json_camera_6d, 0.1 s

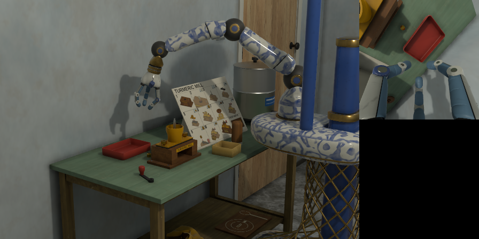R -154 -66 2309, -28 93 26, -86 -36 36, 38, tips 0 -28 147, 23 13 146, -23 13 146. Base. Camera 750, 0 -97 -26
{"arm": {"position": [-0.154, -0.066, 2.309], "rotation": [-0.423, 0.122, -0.898, -0.863, -0.358, 0.358], "gripper": 0.038, "thumb": [0.000, -0.028, 0.147], "index": [0.023, 0.013, 0.146], "middle": [-0.023, 0.013, 0.146]}, "base": [0.000, 0.000, 0.000]}

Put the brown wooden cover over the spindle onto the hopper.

{"arm": {"position": [-0.161, -0.076, 2.361], "rotation": [-0.422, 0.116, -0.899, -0.839, -0.426, 0.339], "gripper": 0.040, "thumb": [0.000, -0.028, 0.147], "index": [0.024, 0.014, 0.146], "middle": [-0.024, 0.014, 0.147]}, "base": [0.000, 0.000, 0.001]}
